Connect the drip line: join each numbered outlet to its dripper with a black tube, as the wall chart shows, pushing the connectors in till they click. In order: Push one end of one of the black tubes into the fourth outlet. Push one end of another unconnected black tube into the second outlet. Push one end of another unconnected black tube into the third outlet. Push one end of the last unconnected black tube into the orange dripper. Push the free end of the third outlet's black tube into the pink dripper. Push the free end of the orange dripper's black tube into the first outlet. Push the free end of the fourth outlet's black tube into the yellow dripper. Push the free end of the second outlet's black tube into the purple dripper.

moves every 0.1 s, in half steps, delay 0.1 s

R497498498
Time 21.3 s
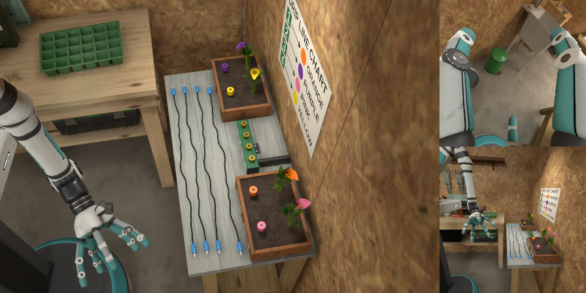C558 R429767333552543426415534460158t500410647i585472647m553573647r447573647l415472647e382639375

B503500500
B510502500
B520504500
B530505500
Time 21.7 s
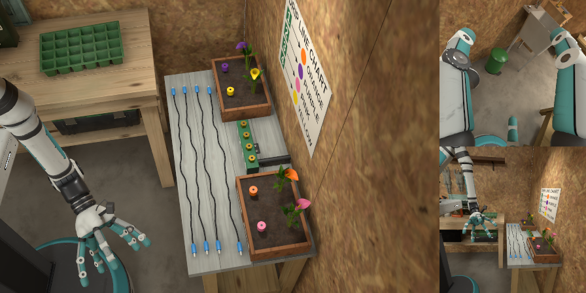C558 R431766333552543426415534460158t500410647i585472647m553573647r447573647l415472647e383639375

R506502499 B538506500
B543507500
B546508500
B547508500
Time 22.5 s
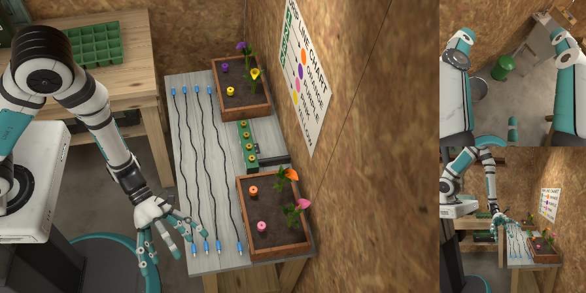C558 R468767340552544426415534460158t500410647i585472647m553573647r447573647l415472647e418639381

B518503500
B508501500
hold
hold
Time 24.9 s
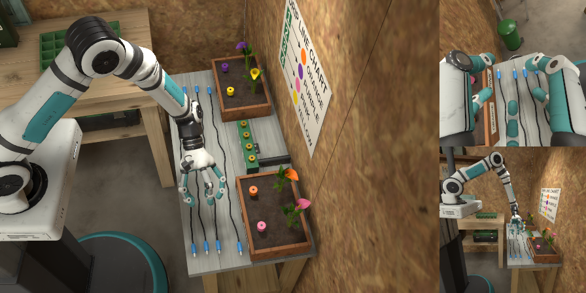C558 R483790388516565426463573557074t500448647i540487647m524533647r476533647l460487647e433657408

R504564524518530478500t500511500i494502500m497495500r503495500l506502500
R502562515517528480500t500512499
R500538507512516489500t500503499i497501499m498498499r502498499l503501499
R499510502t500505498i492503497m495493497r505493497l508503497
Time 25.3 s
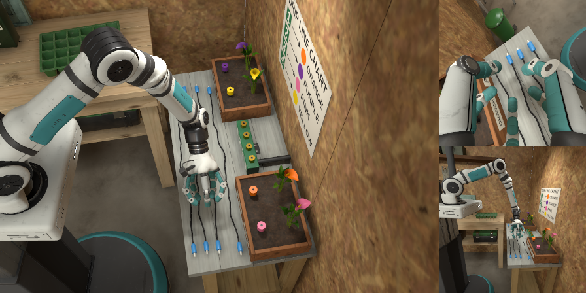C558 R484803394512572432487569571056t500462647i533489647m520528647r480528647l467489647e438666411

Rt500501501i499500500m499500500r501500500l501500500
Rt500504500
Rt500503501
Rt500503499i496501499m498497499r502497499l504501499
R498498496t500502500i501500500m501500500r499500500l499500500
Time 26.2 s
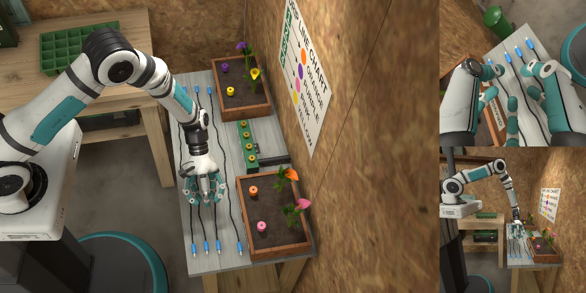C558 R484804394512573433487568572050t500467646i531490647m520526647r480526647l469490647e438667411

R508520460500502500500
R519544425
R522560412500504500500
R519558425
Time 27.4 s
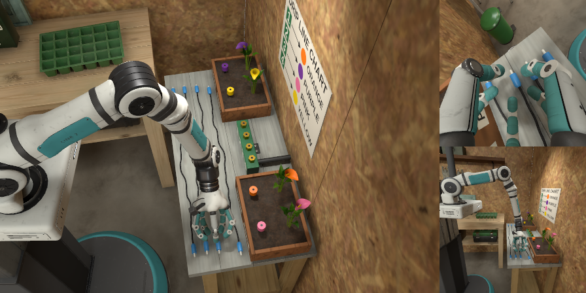C558 R491822370509573432490568572050t500467646i532490647m520526647r480526647l468490647e450680400

R508532472
R501522491
R498514499
R498512499m500501500r500501500
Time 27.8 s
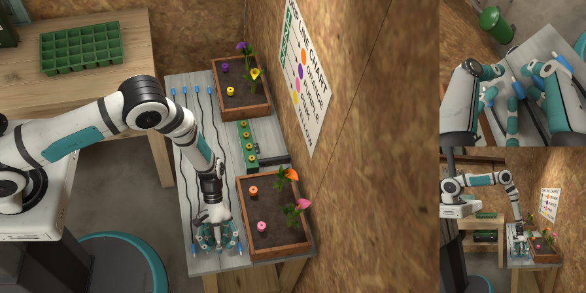C558 R493829366509573432491568573049t500467646i532490647m520525646r481525646l468490647e453687396

R498510496
Rm499506501r499505501
Rm499507502r499507502
Rm499508502
Rm499509503r499509503
R496500495m499510503
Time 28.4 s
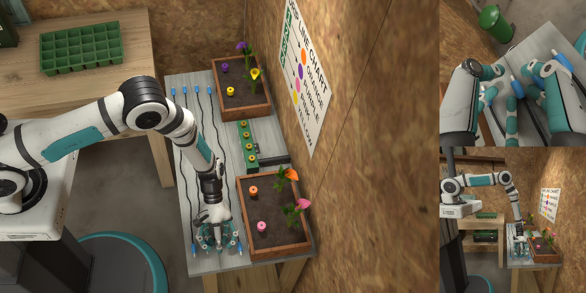C558 R493829366509574433491568573046t500467646i532490647m520522645r481522645l468490647e453688396

R495496497t500501500i498500500m498507502r500506503l502500500
Rt500505500i495502500m497500501r502500501l505501500
R497504498t500508500i492503500m495495501r505495501l508503500
R497506498t500510500i490503500m494492500r507493500l510504500
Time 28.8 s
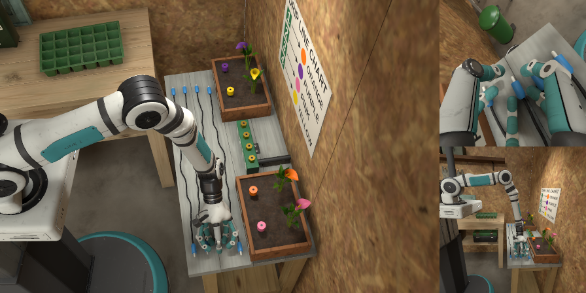C558 R493829366509573433491568573047t500468646i530490647m519525646r481525646l470490647e453687396

R497506498t500511500i489503500m493492500r507492500l511504500
R497506498t500511500i488504500m493491500r507491500l512504500
R497506498t500507500i493502500m499500500r505495500l507502500
R498506496t500500498i497501497m496498497r504498497l503501497
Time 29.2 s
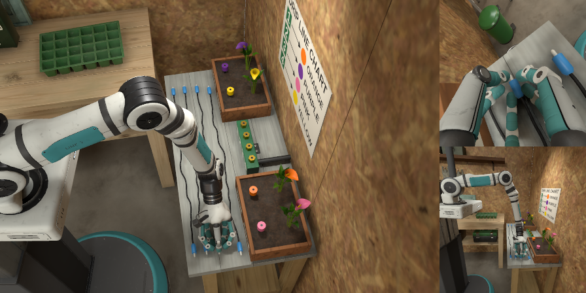C558 R493830366509573433491568573025t500481647i519494647m514515647r486515647l481494647e454689396

R498506496t500502496i493502493m492495493r508495493l507502493
R498506496t500506494i488504490m488490491r511491490l512504490
R499506497i490503493l510503493
Rt500506497i493503496m488492494r512492493l508503496
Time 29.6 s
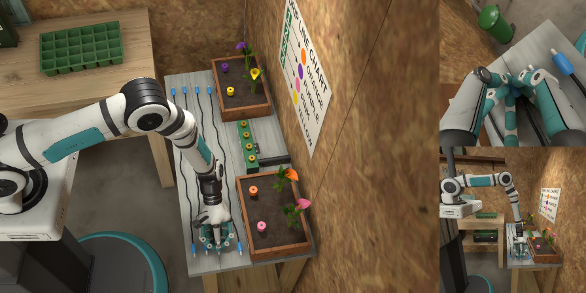C558 R493832366509573433491568573016t500485643i510496641m513510643r486510644l490496641e454690396

hold
Rl507503496
Rm488494493
Rt500504498
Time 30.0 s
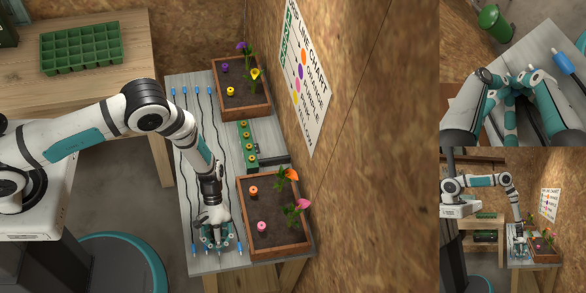C558 R493832366509573433491568573014t500487642i509496641m514508644r487509643l491496642e454690396

R497492498
R497476498
R500448504507506497500
R501420513518512490500
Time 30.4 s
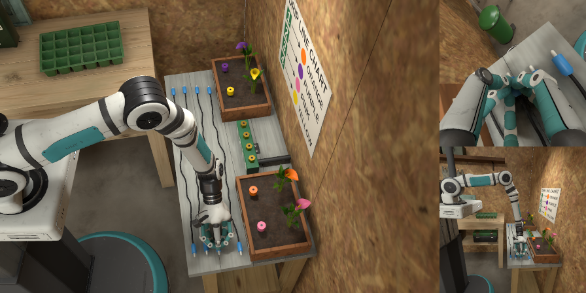C558 R493829366509574433491568573014t500487642i509496641m513509644r487509643l491496642e453688396

R503414521529520483500
R504428528539526479500
R506440539543528480500
R510446549544528478500
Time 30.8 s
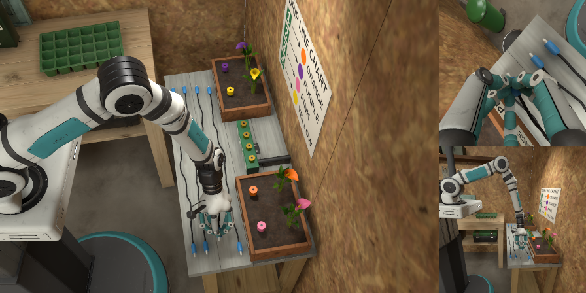C558 R494813372510586451511548587014t500487642i509496641m513509644r487509643l491496642e448668391

R512450557544526478500
R512456564544526478500
R513462570544526478500
R516466576545524476500
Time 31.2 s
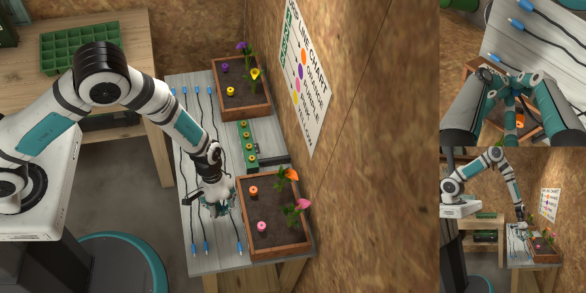C558 R497803386518596478535515593014t500487642i509496641m513508644r487509643l491496642e440654387

R524468597555528473500
R534468627568534470500
R540474629567534469500
R537486608556530474500
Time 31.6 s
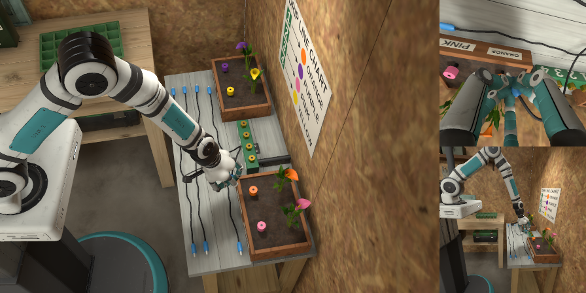C558 R504796411537592512553468579014t500487642i509496641m513508644r487509643l491496642e435648387

R533500591547526477500
R538502583544524478500
R543508574543524477500
R550514564543526477500
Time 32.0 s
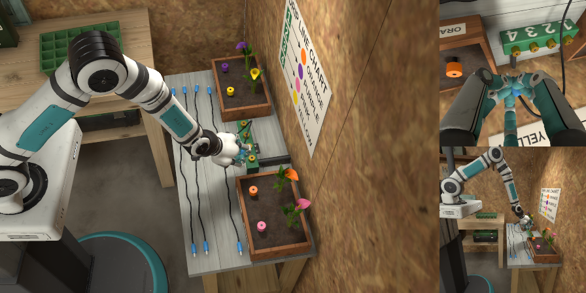C558 R513795431556577532558436551013t500487642i509496641m513508643r487509643l491497641e437653393

R539514543532520482500
hold
R502500501504502498500
hold
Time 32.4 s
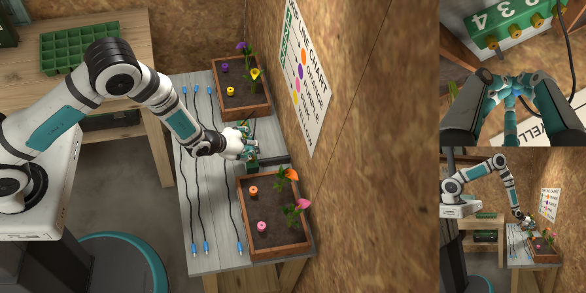C558 R520797439566565538556424532013t500487642i509496641m513508643r487509643l491497641e442662398

hold
R498500499
hold
R497516498
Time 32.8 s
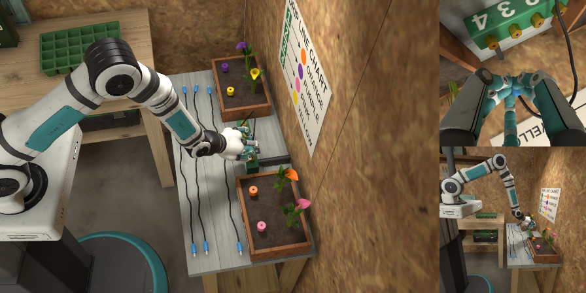C558 R520797439566565538556424532013t500487642i509496641m513508643r487509643l491497641e442662399

R497542498
R497554498
R497546498
R495526497
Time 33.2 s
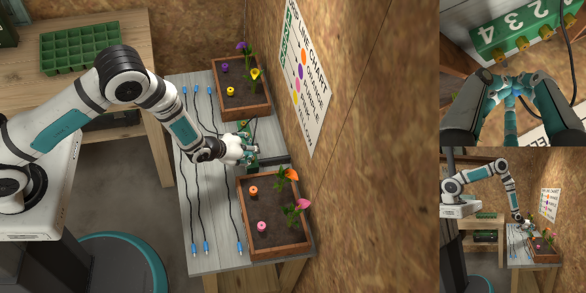C558 R520806439566565538556424532013t500487642i509496641m513508643r487509643l491497641e445669400

hold
hold
R499498497
hold
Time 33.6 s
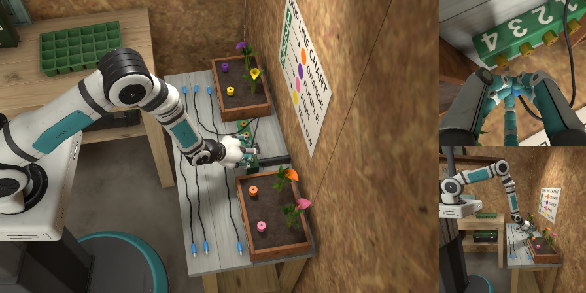C558 R519808438566565538556424532013t500487642i509496641m513508643r487509643l491497641e446672400

R498500499498500499500
R497508501493500503500
R496514500490500505500
R498510499
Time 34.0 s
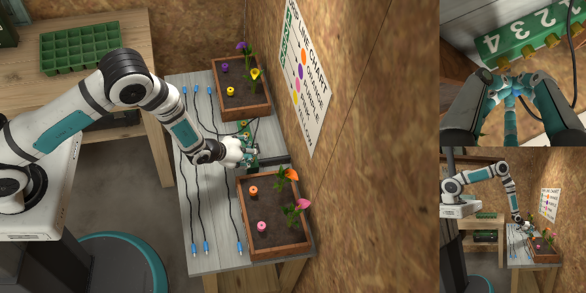C558 R519810439566567536557425534013t500487642i509496641m513508643r487509643l491497641e446672401

R500506500
R503504499
R504504498
R499504497
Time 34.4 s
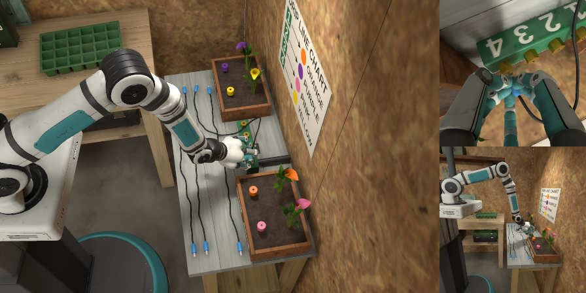C558 R520812439565568534558427536013t500487642i509496641m513508643r487509643l491497641e446674402

R495506497
Rt500503499i495502497m490494494r511495494l505502497
Rt500503498i494502496m489493493r511494493l506502496
R497500498
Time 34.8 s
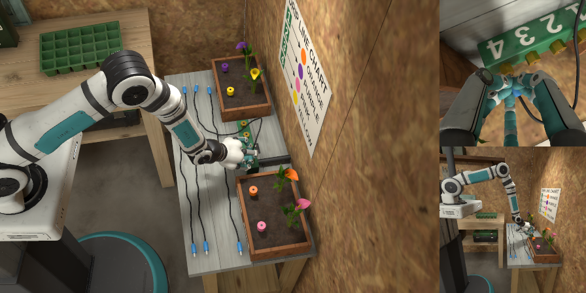C558 R520813439565568534558426536013t500488642i509497641m513509643r487509643l491497641e447675402

hold
Rt500506497i491503494m487491491r513491491l509503494
R497504498t500506496i490503493m486490490r514490490l510503493
R497508498t500505497i491503495m487491492r513491492l509503494
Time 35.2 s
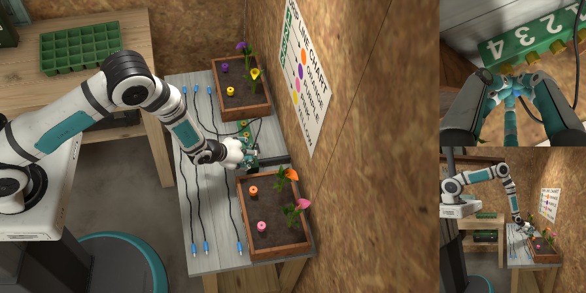C558 R520813439565568534558426535013t500488642i509497641m513509643r487509643l491497641e447675402

R497510498t500507496i488504492m485488489r515488489l512504492
R498510499t500508495i487504491m485487488r516487488l513504491
R498512499i486504490m484486487r516486487l514504490
R498514499t500508494i485504489m484485486r517486486l515504489
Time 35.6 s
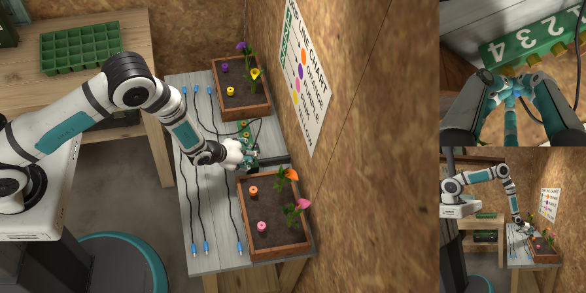C558 R520814439565567534557426535012t500490641i509498641m512509643r487509643l491498641e447676402

R498516499t500509494i484504489m483485485r517485485l516504488
R498516499i484505488m482484484r518484485l517504488
Rt500510493i483505487m482483483r518483483l518504487
Rm483482483r517482483l518504487
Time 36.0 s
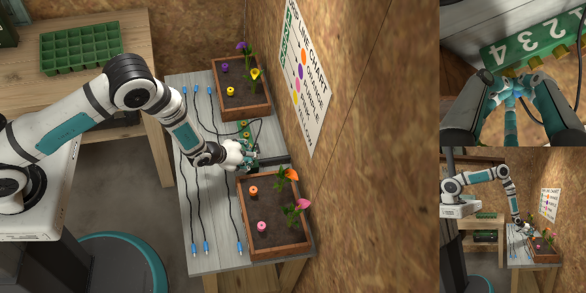C558 R520815439566567535557426535011t500490641i509498640m512509643r487509643l491498641e448677402

R500508500t500504497i489502493m487488489r513488489l511502492
R498504499t500493502i503498501m496500498r504500498l497498501
R498502499503500502500t500486506i513494506m503509503r498509503l487494506
R498494499506500501500t500487505i515495506m504511503r497510503l485495506
R498468496m503511504r497511504l488496505
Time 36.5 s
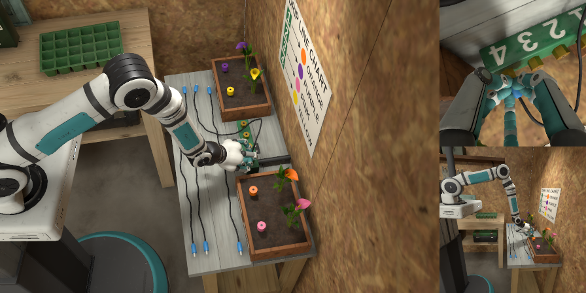C558 R519816439565567535558426535017t500484643i511496641m513510643r486510643l489496642e448677402

R498444496503500499500m501510503r499510503
R493458496m500503501r501505502
Rm499500500r502501500
R499498497m499498499r502498499
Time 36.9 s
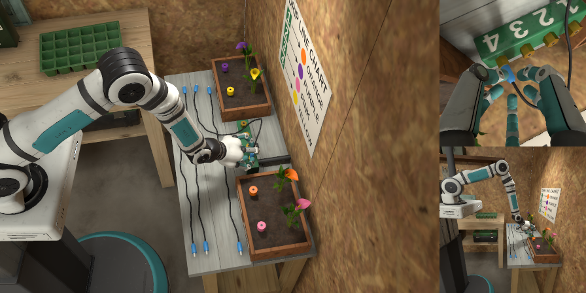C558 R519808438565567536558425533036t500476646i523493646m515522647r484522647l477492646e446671401

Rt500501500i499500500m499497499r502497499l501501500
Rt500505500i496501500m497495499r503495499l505502500
Rt500508500i492502500m495493500r505493500l508503500
Rt500511500i490503500m494491500r506491500l510503500
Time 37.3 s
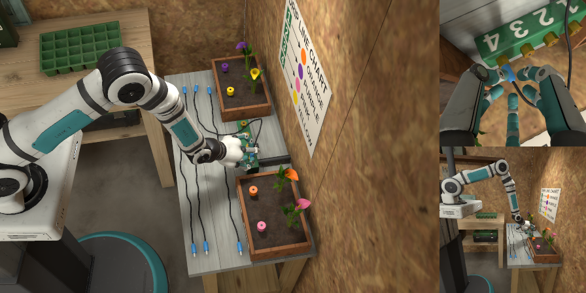C558 R519808438565567536558426533031t500477646i522493646m514519646r486519646l478493647e446671400

Rt500507500i493502500m496494500r504494500l506502500
Rt500507497i490503495m494491495r506491495l511503495
R498498499t500501500i499500500m499498500r501499500l502500500
Rt500502501i497501501m497497500r503497500l503501501
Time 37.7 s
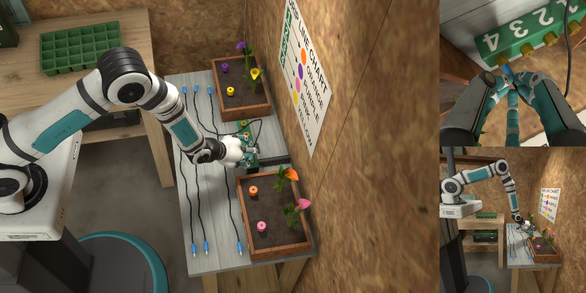C558 R519808438565567537558425533013t500487646i513496646m509512647r491512647l487496646e446671400

Rt500505497i493502496m493492495r506492495l508503495
Rt500517490i478507485m484480484r515480484l523507484
Rt500501500i499500500m499499499r501499499l501500500
R497506498t500506497i491502495m493491494r507491494l510503495
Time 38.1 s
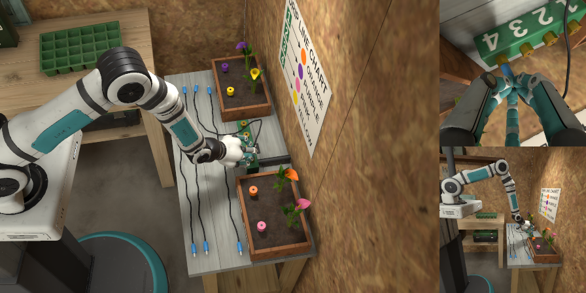C558 R519808438565567537558425533007t500490645i509498644m508509646r493509646l491498645e446671400

R497510498t500513492i481505488m486482486r513483486l520506487
R498514496t500500501i501499501m500501500r500501500l499499500
R496518495t500503499i497500499m496495497r503495497l504500498
R495522497t500508496i490502494m492488492r508488492l511502493
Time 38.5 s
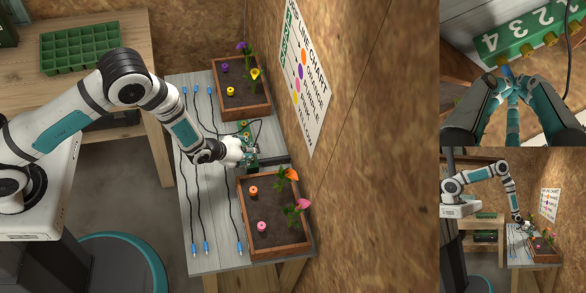C558 R520809439566566537557425533007t500491645i508498645m507510646r493510646l492499645e446672401

R497522498t500500501i500499501m500499500r500499500l499499501
R495520497t500504498i496500498m496494497r503495497l504500498
R495526497t500505497i494500497m495492495r504493496l506500497
Rl508501496
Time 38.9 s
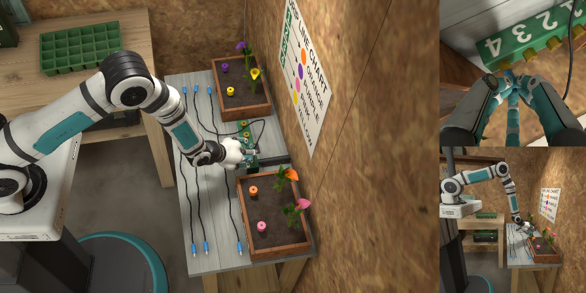C558 R519811438566566537557425533012t500490647i510498646m509513648r492513647l490499646e447674401

Rt500499500i501498501m497495499r502495500l499498501
Rm497494499r503494500
Rm496493498r503493499
Rt500499500i501498500r503492498l499498500
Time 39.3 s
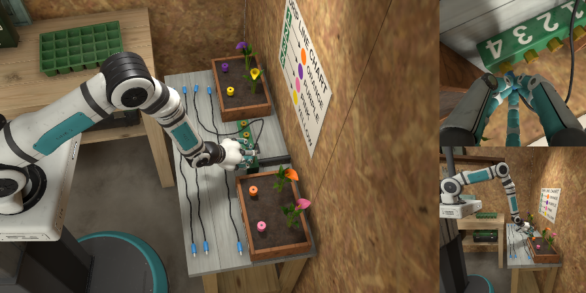C558 R519812438566565537557424532013t500489647i510498646m509514649r492514648l490499646e447675401

R498512499t500496500i504497500m498495496r501494497l496497500
R498506499t500493500i507497500m500498496r498498497l493496500
R497502498t500491499i510496500m502502496r496501496l490496500
R493498496t500489500i511496501m505506497r493506497l489496501
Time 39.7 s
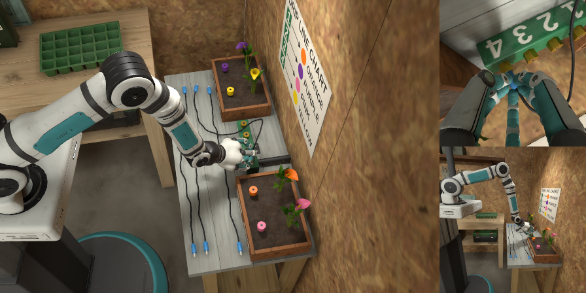C558 R519812438566566537557425533017t500484647i515495646m510513647r491513647l485495646e447674401

R471486482t500489500i512496501m508510498r491510498l488496501
R440470465t500488500i512496500m508512501r491513500l488496500
R426452456496496502500i509497500m506510502r494510502l491497500
R434438459488490509500
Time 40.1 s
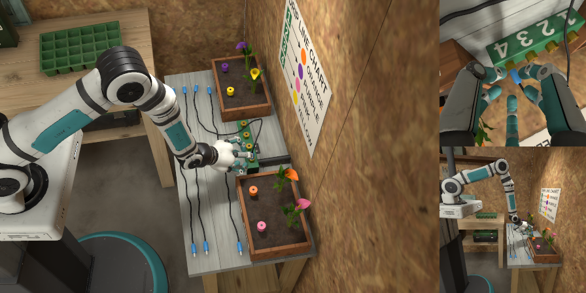C558 R511808433565567536558426533043t500470646i528491647m517523645r482523645l472491647e445669400

R448438458476482511500
R460446451468474513500
R468456442464472516500t500496500i504499500m503503500r498503500l496499500
R474462436462472516500t500493500i507498500m505506500r496506500l493498500
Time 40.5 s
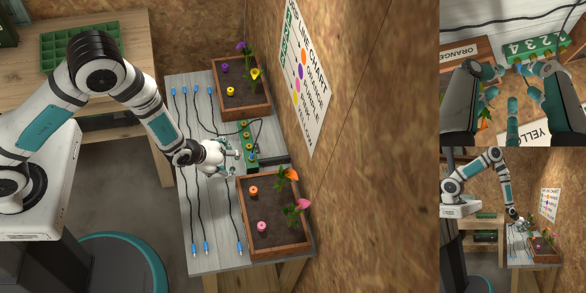C558 R500796423554578532557439555051t500467646i532490647m519527646r480527646l468490647e437652393

R477470431462474516500t500490500i510497500m506508500r495508500l490497500
R482476430462474516500t500489500i511496500m507509500r494509500l489496500
R487484419455470519500t500488500i511496500m507510500r493510500l489496500
R492490403446466523500t500488500i511496500m507510500r493510500l489496500
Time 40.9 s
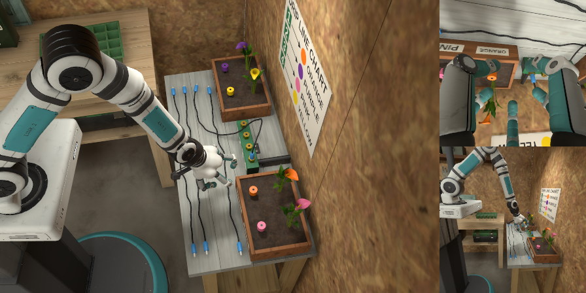C558 R495791409539591517549464579072t500455646i542486647m526535646r474535647l458486647e430642386

R495494398445466524500t500489500i511496500m507510500r493510500l488496500
R500498413451470521500t500489500i512496500m507510500r493510500l488496500
R504504429458476518500t500489500i512496500m507510500r493510500l488496500
R507508440461478518500t500488500i512496500m507510500r493510500l488497500
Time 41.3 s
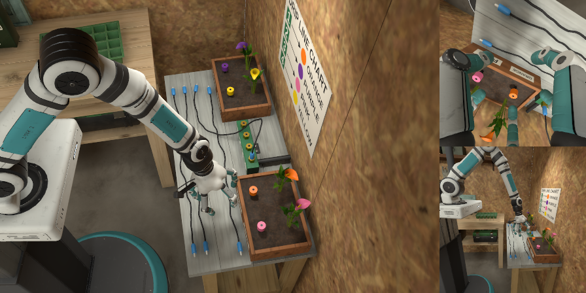C558 R494791388523597489530503595100t500441646i555482647m534547646r466547647l445482647e430641382

R507510443462480519500t500488500i512497500m507510500r493510500l489497500
R509512444461480521500t500489500i511497500m507510500r493510500l489497500
R512516446461480521500t500488500i511497499m507510500r493510500l489496499
R513520449462480519500t500489500i511496499m507510500r493510500l489496499
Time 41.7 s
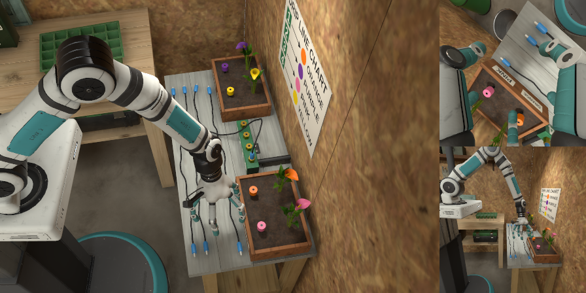C558 R495794376512593465513533594129t500427647i569478647m542559647r458558647l431478647e435647384

R514522455464480520500t500491501i511496500m507509500r493509500l488496500
R516524458464480520500t500489500i512496500m507509500r493509500l488496500
R519528462462480519500t500494501m505507500r495507500
R519530465462480519500t500494500
